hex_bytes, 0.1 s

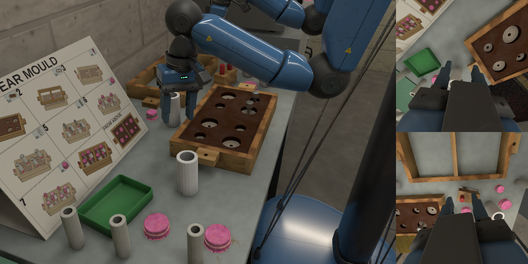R 58 380 1160, -14 99 4, 24 0 97, 44. L -48 403 679, -9 100 0, 92 8 38, 50. Base. Camera 555, 0 55 83, 100 0 0

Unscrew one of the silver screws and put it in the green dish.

8008008008008008008728C08E581B7F87FFA319E5800800800
